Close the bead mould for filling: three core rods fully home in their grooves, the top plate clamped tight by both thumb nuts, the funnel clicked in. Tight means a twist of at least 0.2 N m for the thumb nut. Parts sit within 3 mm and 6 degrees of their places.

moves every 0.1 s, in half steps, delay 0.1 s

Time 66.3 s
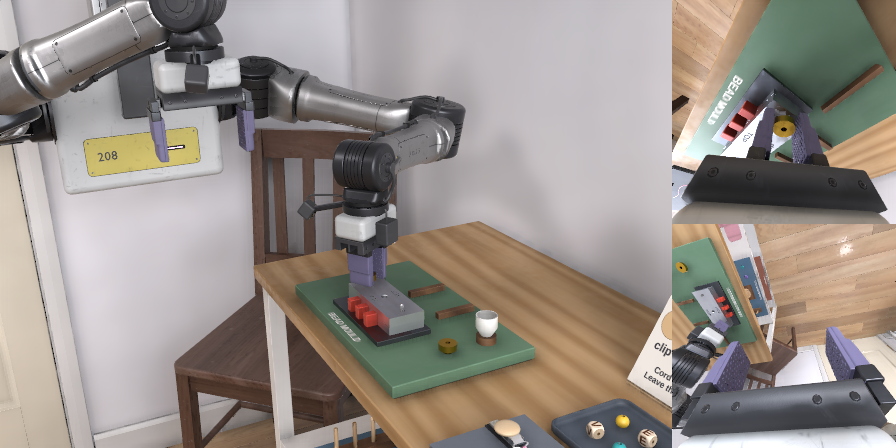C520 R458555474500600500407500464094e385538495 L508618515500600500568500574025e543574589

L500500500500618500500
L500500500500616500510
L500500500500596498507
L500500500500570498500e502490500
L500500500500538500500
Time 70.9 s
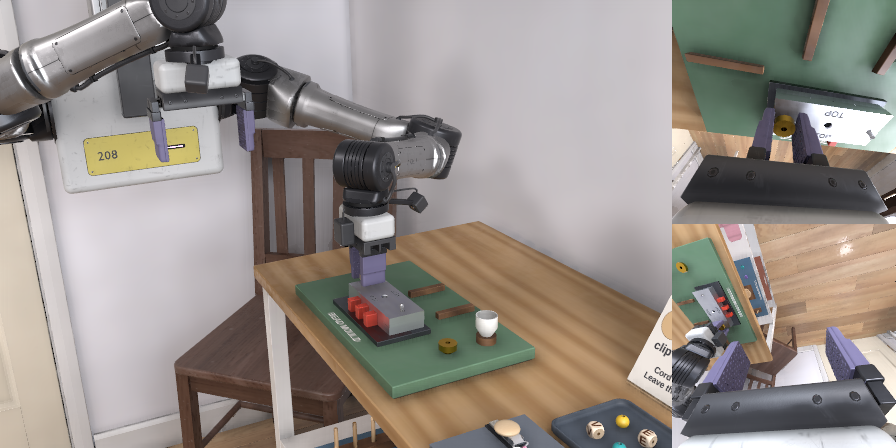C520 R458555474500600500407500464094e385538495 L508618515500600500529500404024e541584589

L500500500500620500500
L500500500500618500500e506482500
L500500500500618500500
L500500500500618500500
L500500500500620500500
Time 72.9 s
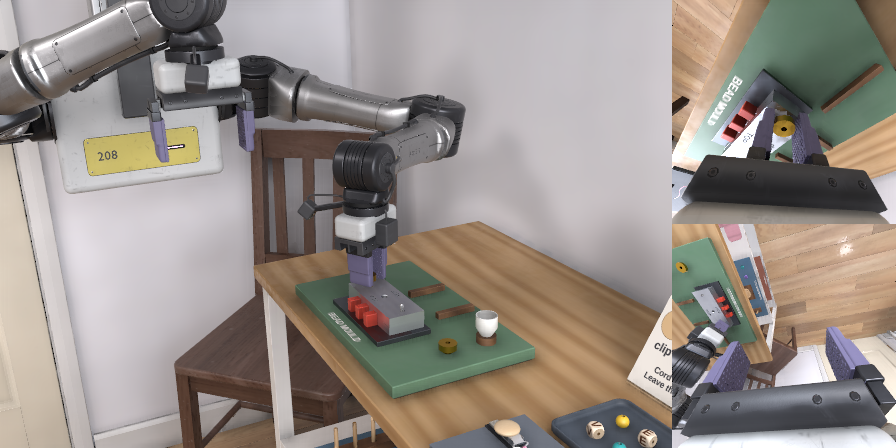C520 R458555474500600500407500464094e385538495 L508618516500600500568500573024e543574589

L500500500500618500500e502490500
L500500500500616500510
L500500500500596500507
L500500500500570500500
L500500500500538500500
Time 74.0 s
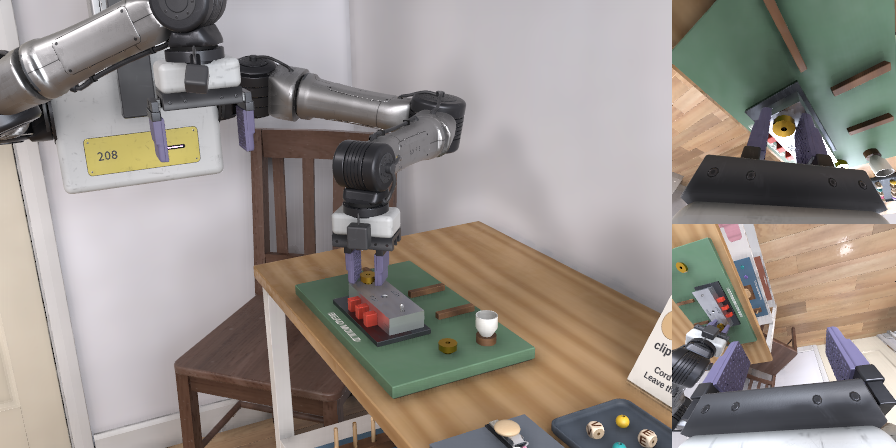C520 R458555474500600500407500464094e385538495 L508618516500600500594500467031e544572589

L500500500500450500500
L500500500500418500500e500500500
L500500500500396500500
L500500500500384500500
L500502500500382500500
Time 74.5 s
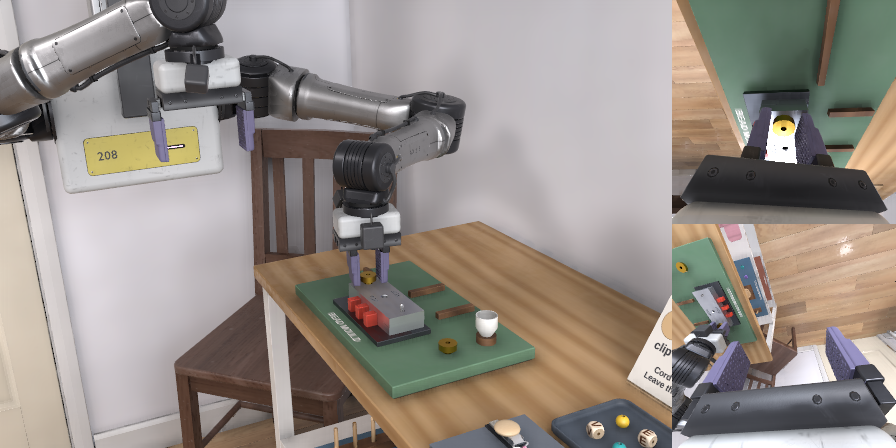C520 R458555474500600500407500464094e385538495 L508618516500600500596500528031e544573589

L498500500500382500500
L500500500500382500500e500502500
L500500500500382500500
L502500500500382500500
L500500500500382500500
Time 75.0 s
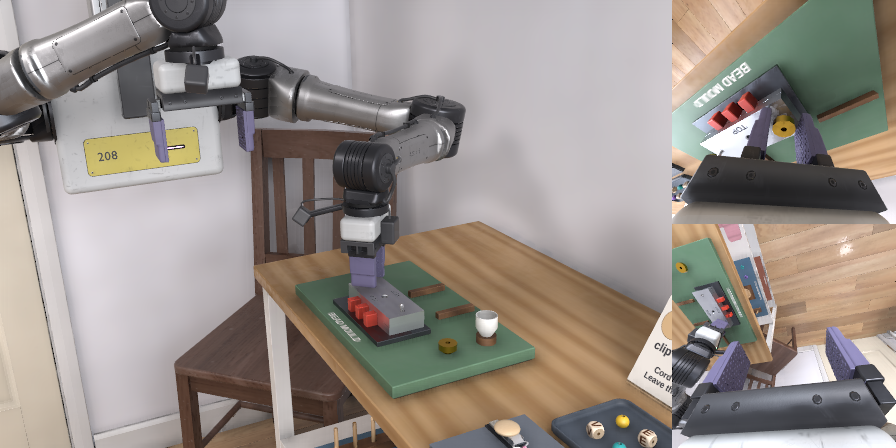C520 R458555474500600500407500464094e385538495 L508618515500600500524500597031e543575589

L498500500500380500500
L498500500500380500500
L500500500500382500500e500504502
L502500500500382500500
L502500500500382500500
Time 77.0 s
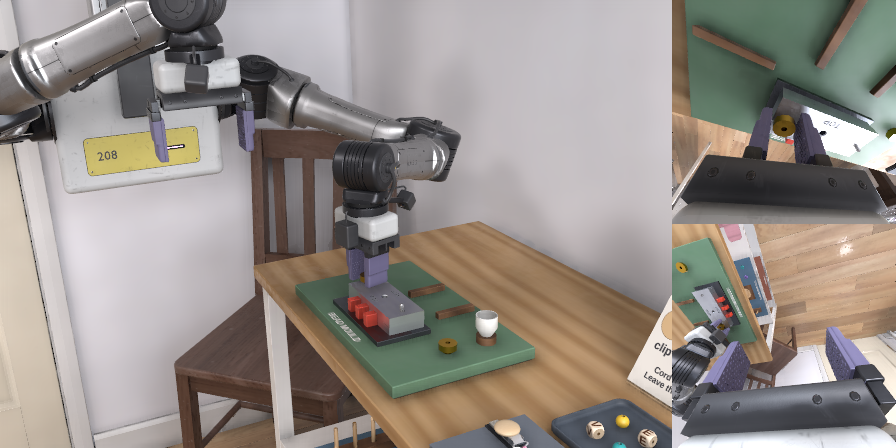C520 R458555474500600500407500464094e385538495 L508618515500600500564500424025e540585589

L500500500500532500500
L500500500500572500500
L500500500500598500500
L500500500500610500500
L500500500500612500500
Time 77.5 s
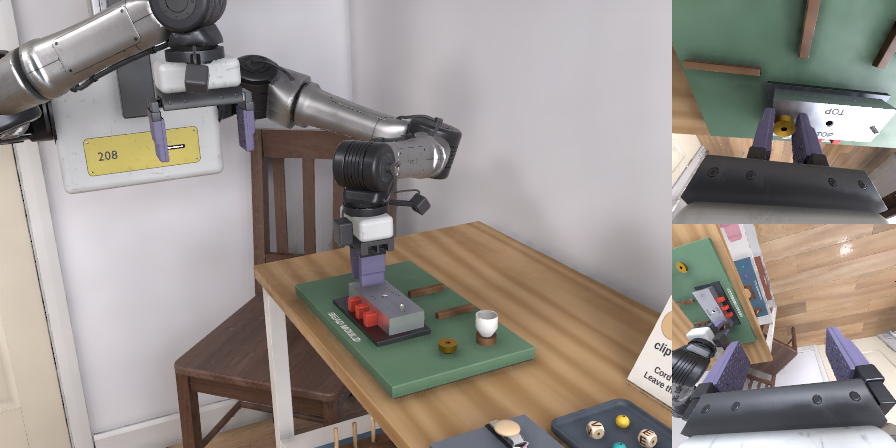C520 R458555474500600500407500464094e385538495 L508618515500600500523500403024e541584589

L500500500500612498500e504484498
L500500500500610498500
L500500500500610500500
L500500500502612500500
L500500500500612500500
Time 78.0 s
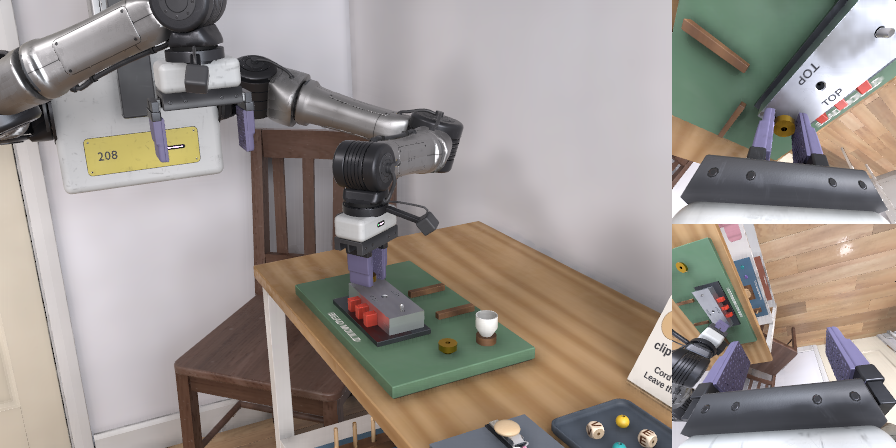C520 R458555474500600500407500464094e385538495 L508618515500600500432500427024e542581589

L500500500500612498500e504486500
L500500500500612498500
L500500500500612500500
L500500500500610500500
L500500500500610498500
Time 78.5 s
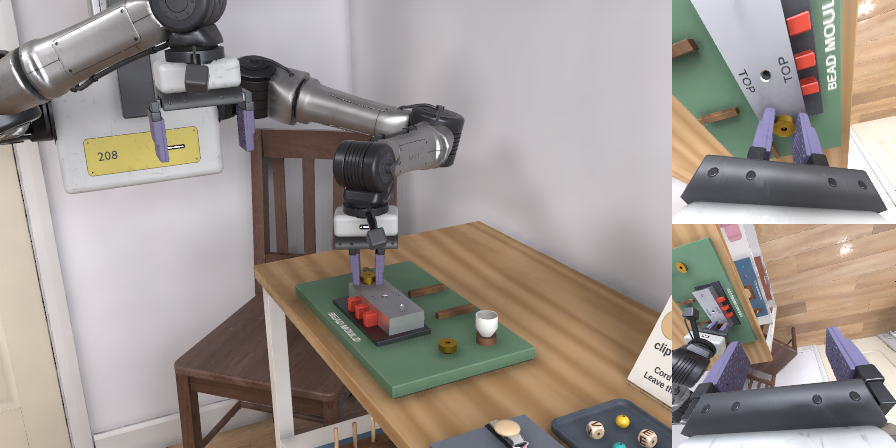C520 R458555474500600500407500464094e385538495 L508619515500600500400500507024e543579589

L500500500500612498500
L500500500500612498500e502486498
L500500500500612500500
L500500500500612500500
L500500500500612500500
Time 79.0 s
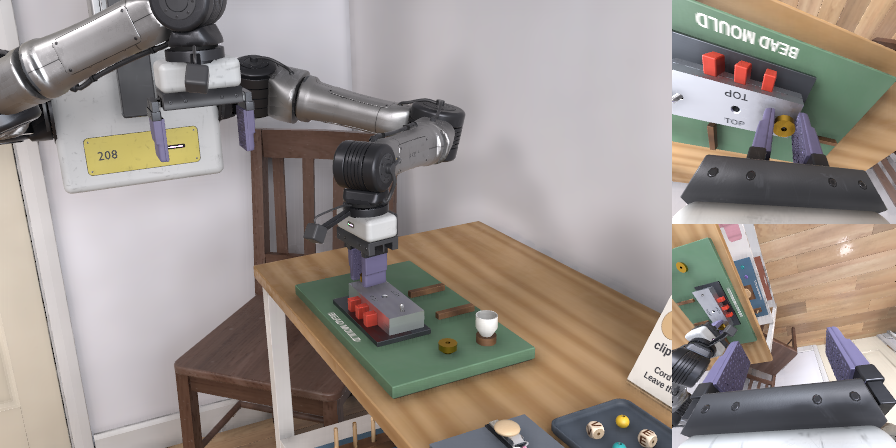C520 R458555474500600500407500464094e385538495 L508619515500600500459500591024e543576589

L500500500500610498500
L500500500500590498500
L500500500500566500500
L500500500500538500500
L500500500500516500500
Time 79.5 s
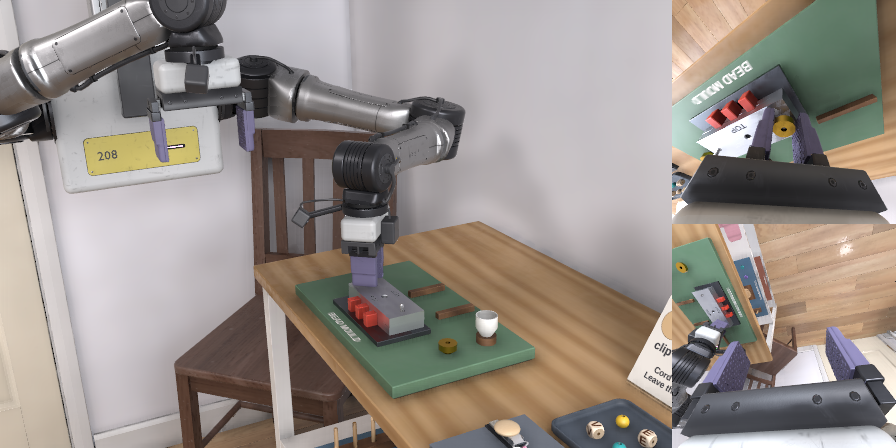C520 R458555474500600500407500464094e385538495 L508619515500600500533500594025e543575589

hold
hold
L500500500500514500500
L500500500500530500500e502492500
L500500500500538500500
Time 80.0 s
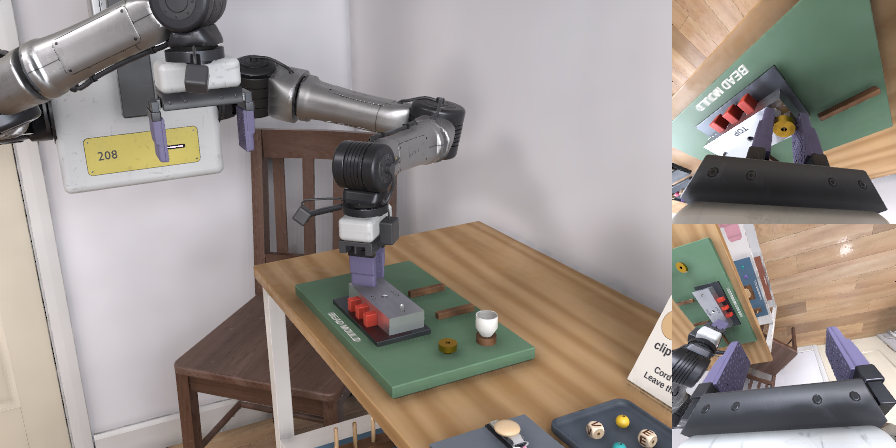C520 R458555474500600500407500464094e385538495 L508619515500600500542500591025e543575589

L500500500500536500500
L500500500500522500500
hold
hold
L500500500500502500512
hold
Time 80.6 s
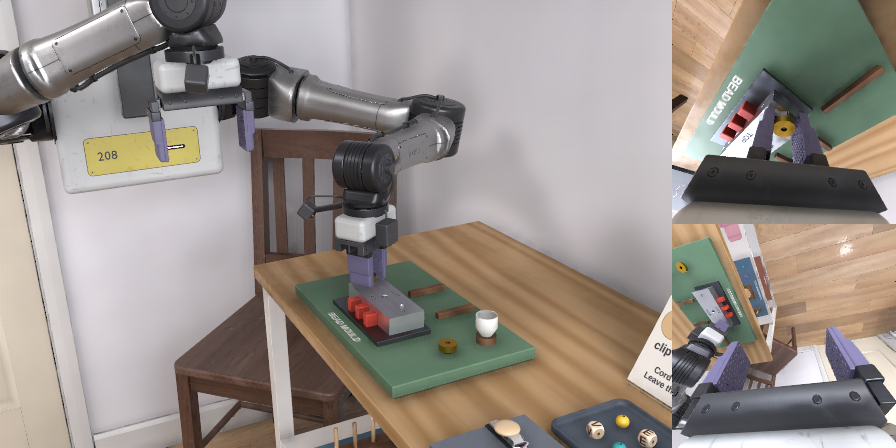C520 R458555474500600500407500464094e385538495 L508619515500600500559500581024e543574589

hold
hold
hold
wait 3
L500486500
L502474496500496500500
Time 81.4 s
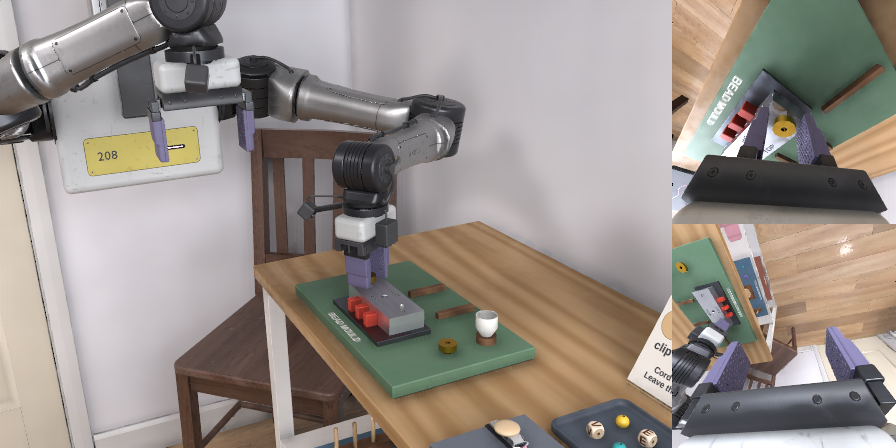C520 R458555474500600500407500464094e385538495 L508619516500600500559500580036e543574589

L515476477500478500500
L526488455500456500500
L533496442500426500500
L535498440500402500500
L537500442500390500500e482500463
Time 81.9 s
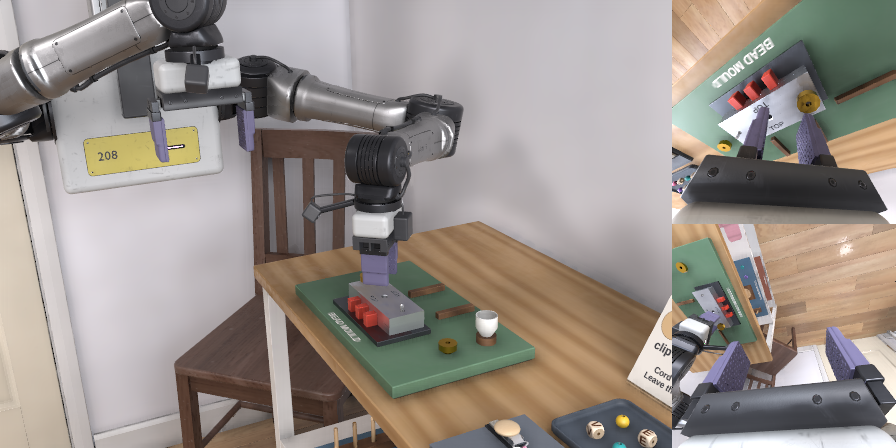C520 R458555474500600500407500464094e385538495 L513614506500600500525500597036e542573584

L537500442498386500500e480498459
L537500440498384500500e476500455
L535500440500384500500e472500453
L535500440500384500500
L535500440500386498500
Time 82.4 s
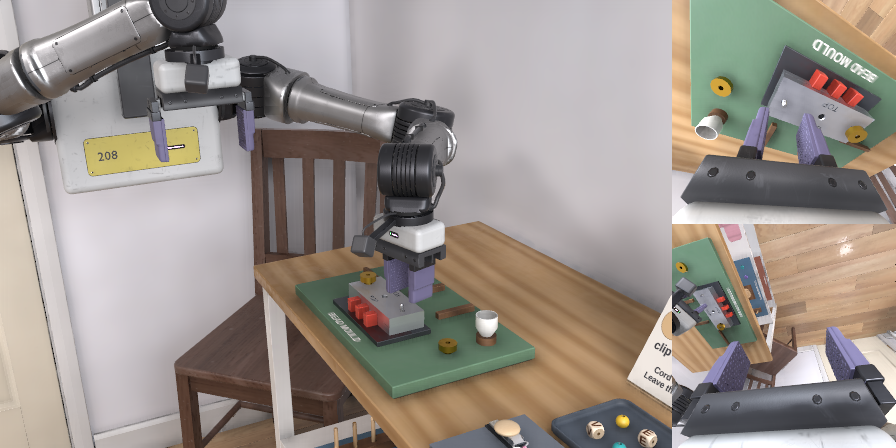C520 R458554474500600500407500464094e385538495 L523615491499600501431499572036e536573573

L537500440500386498500
L535502442498390500500
L533512446498410500500
L528526455498438498500
L517534471500466498500
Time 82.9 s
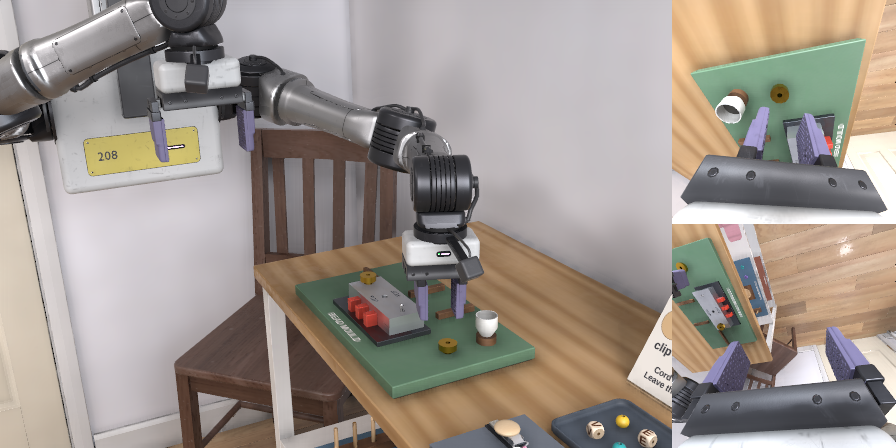C520 R458555474500600500407500464094e385538495 L532616477499600500401499490036e526573559

L507532486
L502522498
L502510500
L502502500
hold
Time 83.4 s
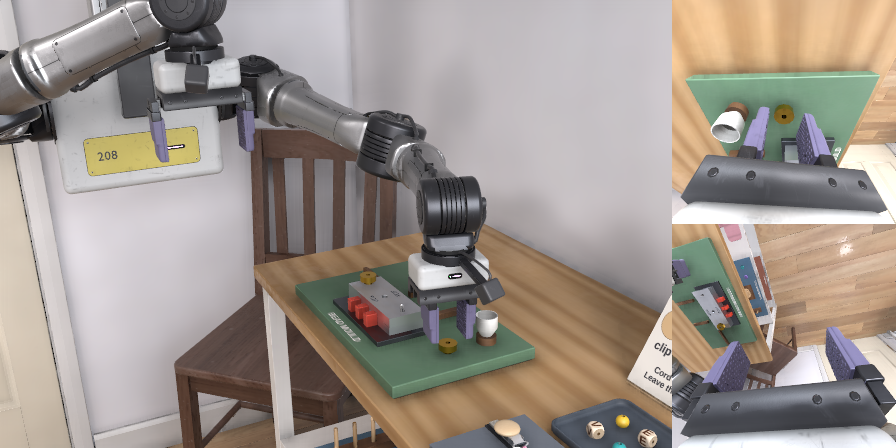C520 R458555474500600500407500464094e385538495 L533622474500600500402500480036e521575555

hold
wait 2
L500508500
L500516500
L500524502
L500524502
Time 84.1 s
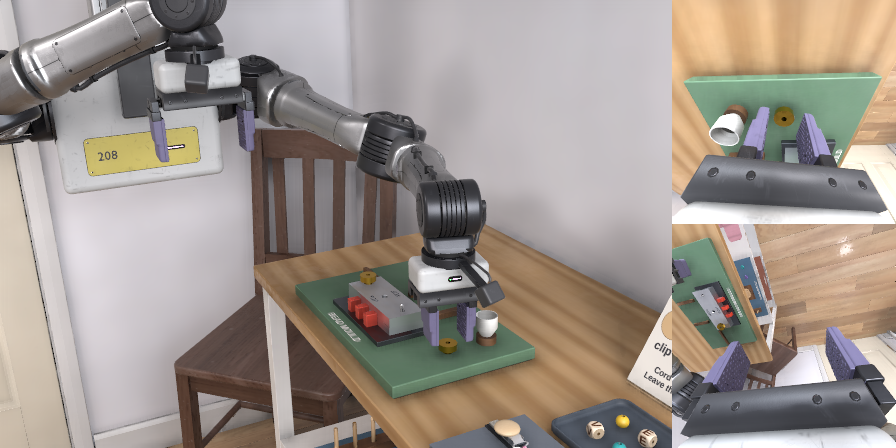C520 R458555474500600500407500464094e385538495 L533623474500600500402500481036e520576555

L500518500
L500510498
hold
hold
L498500500500500500477
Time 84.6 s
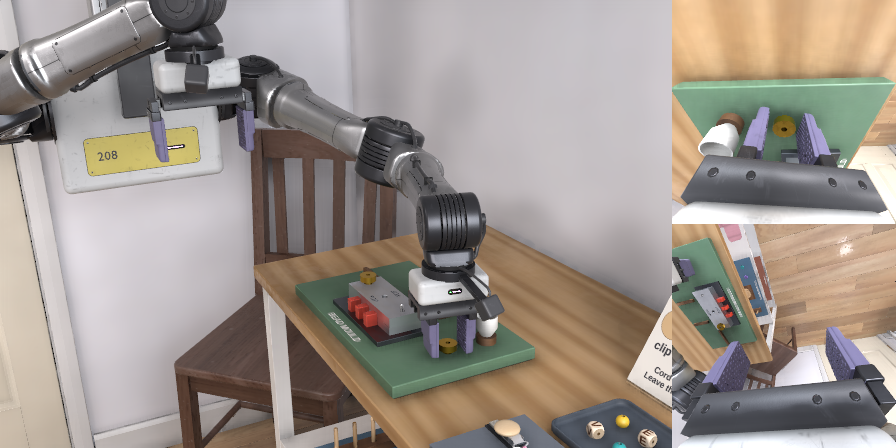C520 R458555474500600500407500464094e385538495 L533627474500600500402500481036e520577555

hold
L500500500
hold
hold
hold
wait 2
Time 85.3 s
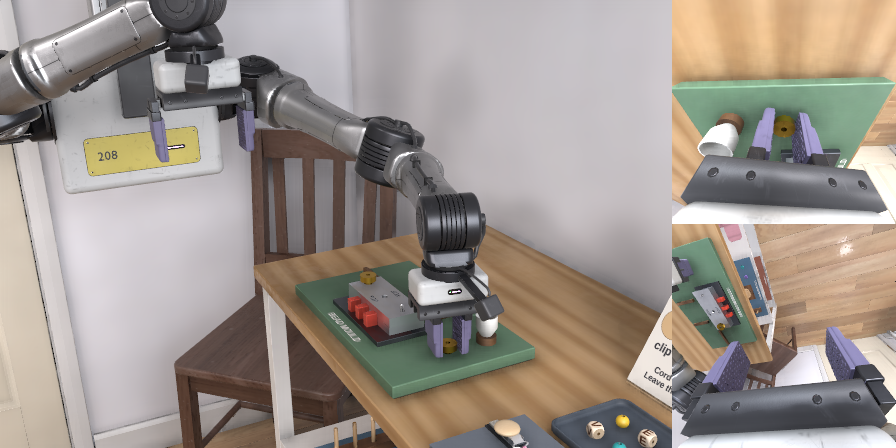C520 R458555474500600500407500464094e385538495 L533627474500600500402500481024e520577555

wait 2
L500488500
L500474500
L500458500500498500500e510474504
L500450502500494500500
L498454506500480500500
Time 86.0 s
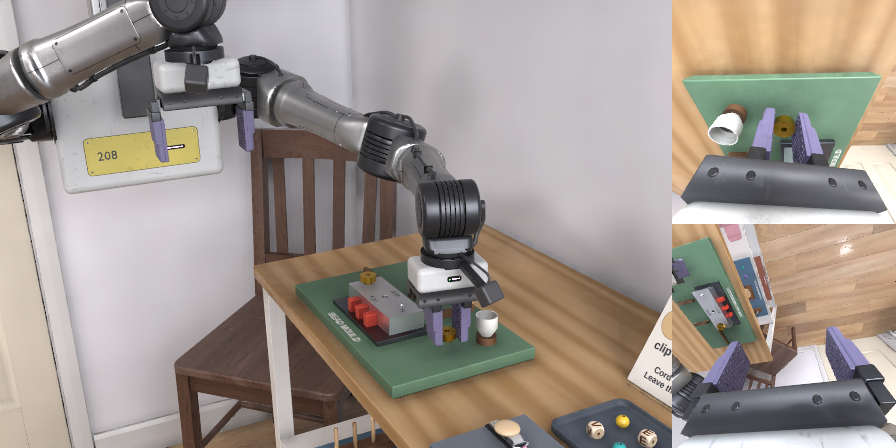C520 R458555474500600500407500464094e385538495 L533621474500600500402500480024e521575555

L492464508500460500500
L485476515500434500500
L481482521500412502500
L479490525500400502500
L477496527500396500500e519514523
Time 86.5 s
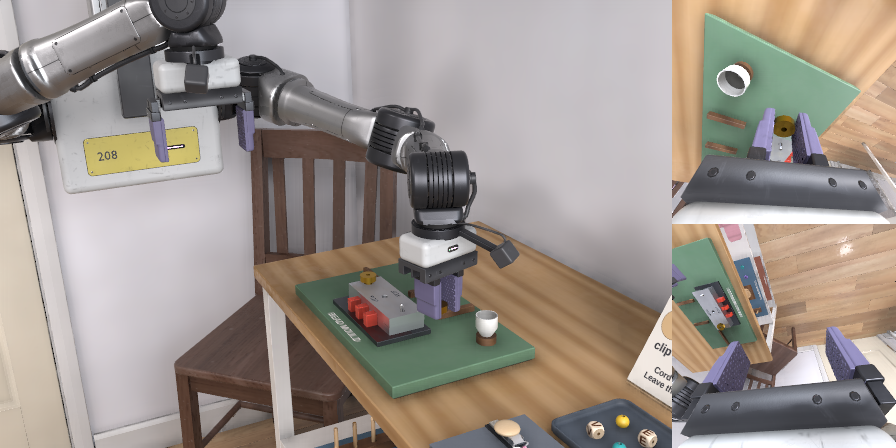C520 R458555474500600500407500464094e385538495 L530614478500600500426500433024e525573559

L475500527500394500500e519514525
L477502527500394502500e517516525
L477500525500394502500e511520521
L477500525500396500500e511516521
L475500525500406500500e509520520
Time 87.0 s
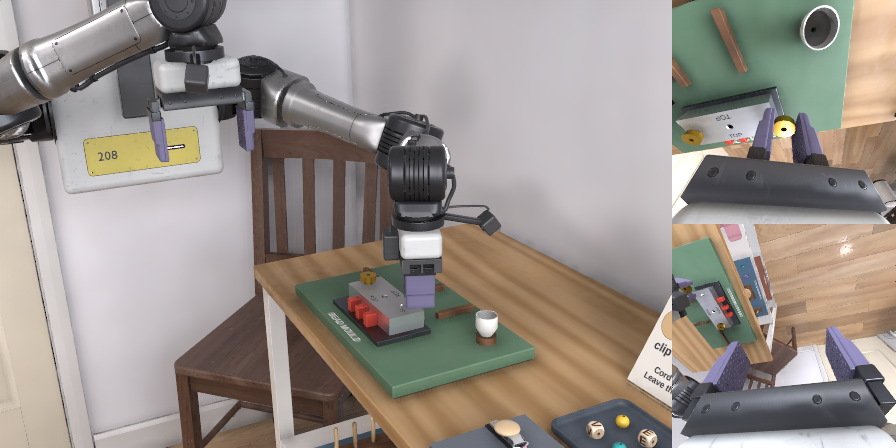C520 R458554474500600500407500464094e385538495 L525613484500600500500500400024e529577565

L477502527500420502500e509518518
L483504521500444502500
L487506513500470500500
L494506506500488500500
L498504502
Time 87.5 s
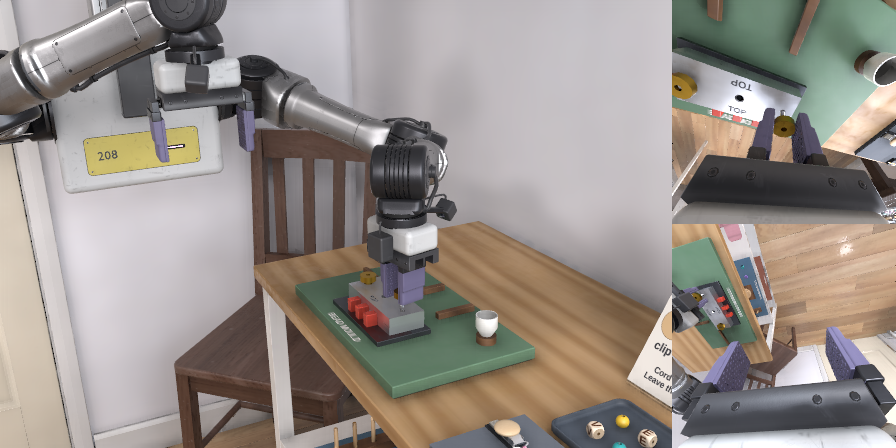C520 R458555474500600500407500464094e385538495 L519614490500600500557500418024e531581569

hold
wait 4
L500502498
L502504494
L502508496
L500508498
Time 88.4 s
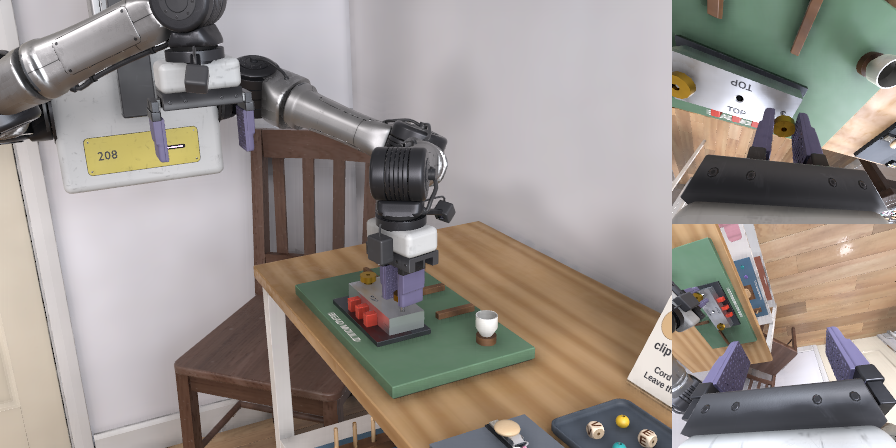C520 R458555474500600500407500464094e385538495 L519615489500600500558500418024e531582569

L500506500
L500506500
hold
hold
L500508500
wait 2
L500506500
L502504498
L502504500
hold
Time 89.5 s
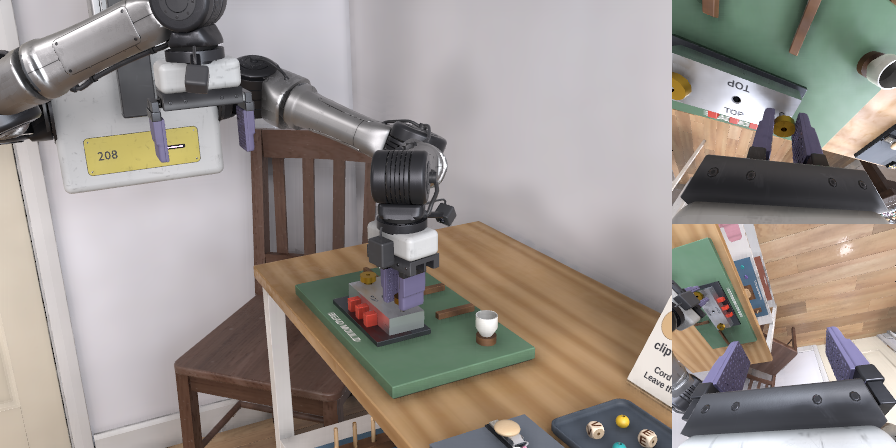C520 R458555474500600500407500464094e385538495 L519616489500600500557500418024e531582569

hold
L500502504
hold
L498504502
hold
hold
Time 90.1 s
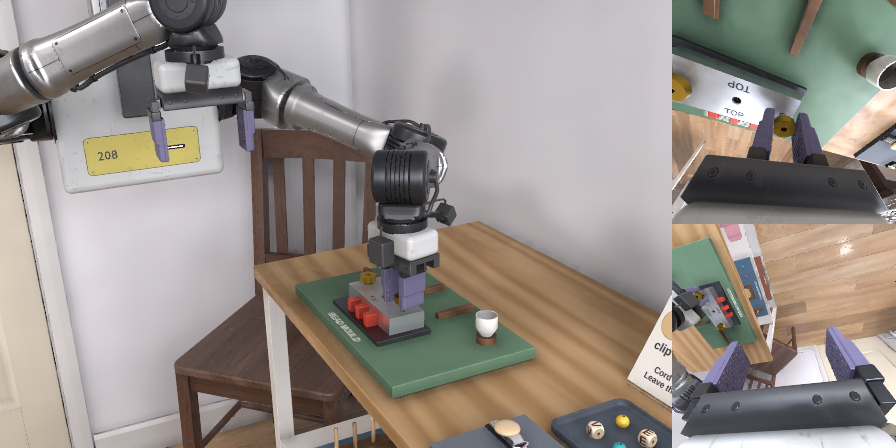C520 R458555474500600500407500464094e385538495 L520616489500600500558500418024e531582569

L496502500
L496502498
hold
L500504498
hold
L502502498
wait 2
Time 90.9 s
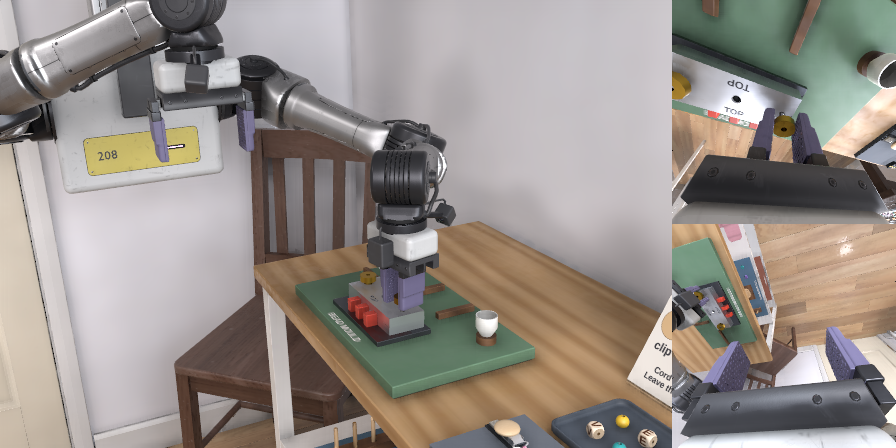C520 R458555474500600500407500464094e385538495 L519616489500600500558500418024e531582569

hold
L500504502
hold
hold
L500506502
hold
L500508502
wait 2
L500506500
L500504498
L502504498
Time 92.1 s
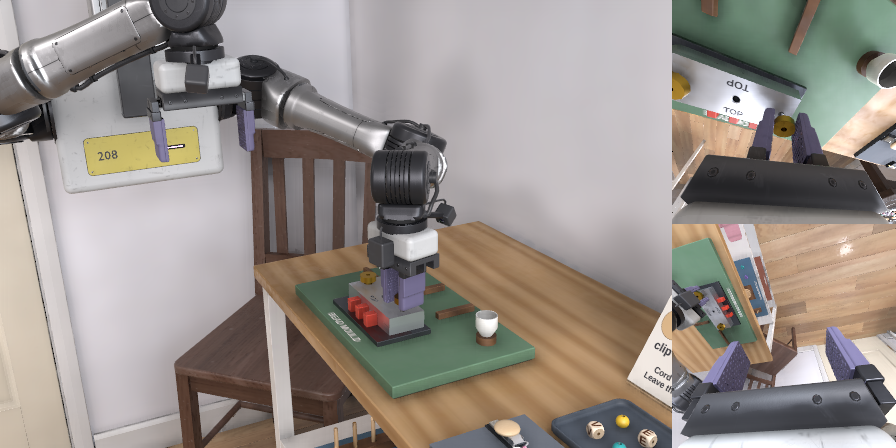C520 R458555474500600500407500464094e385538495 L519616489500600500557500418024e531582569

hold
L504502502
L502502504
hold
L498504504
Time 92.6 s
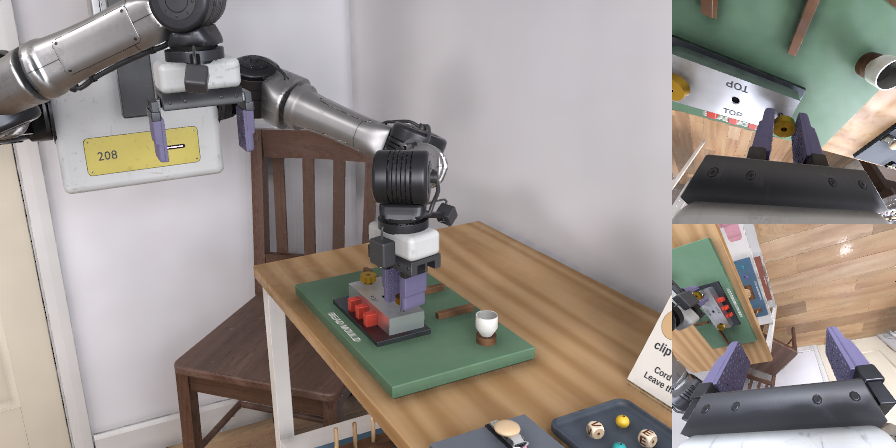C520 R458555474500600500407500464094e384538495 L520616489500600499558500418024e531582569

hold
L496504504
hold
L494504502
L496502498
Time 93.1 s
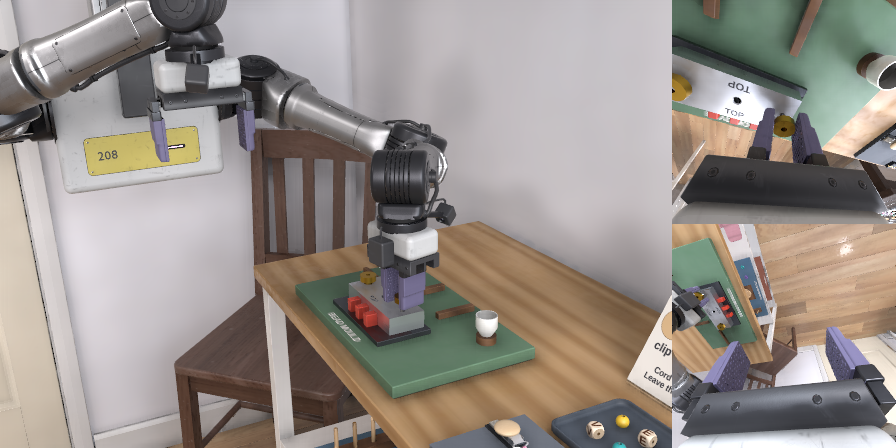C520 R458554474500600500407500464094e385538495 L520616489500600499558499418024e531583569

hold
L498502496
hold
L500502496
L502502498
